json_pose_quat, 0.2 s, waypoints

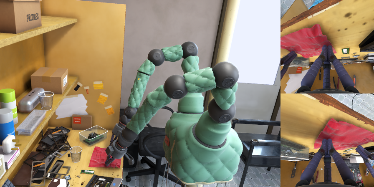R 480 -151 27, 45 14 -88, -67 70 -23, 2. L 504 -11 27, 39 -26 -88, 10 97 -23, 2. Camera 593 1061 829, -20 -92 -35, -98 18 8
{"right": {"position": [0.480, -0.151, 0.027], "rotation": [0.239, -0.385, 0.891, -0.027], "gripper": 0.002}, "left": {"position": [0.504, -0.011, 0.027], "rotation": [0.206, 0.027, 0.970, -0.127], "gripper": 0.002}}

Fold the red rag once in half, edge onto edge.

{"right": {"position": [0.458, -0.136, 0.056], "rotation": [0.238, -0.385, 0.891, -0.027], "gripper": 0.040}, "left": {"position": [0.480, -0.014, 0.057], "rotation": [0.206, 0.028, 0.970, -0.126], "gripper": 0.040}}
